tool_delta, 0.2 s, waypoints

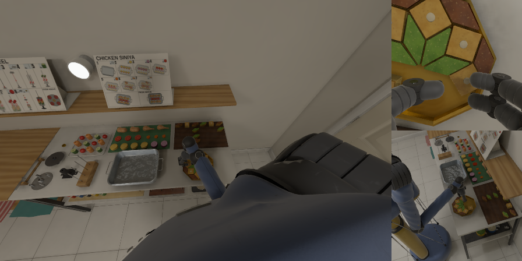R -43 896 409, -1 100 -1, -97 -1 -23, 31, tips 0 -28 158, 15 26 160, -15 26 161. Base. Head -29 52. Camera 950, 0 78 62, 100 0 0

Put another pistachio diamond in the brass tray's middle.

R470464499501500516499t500501500i500500500m500500500 B500500500 E501500
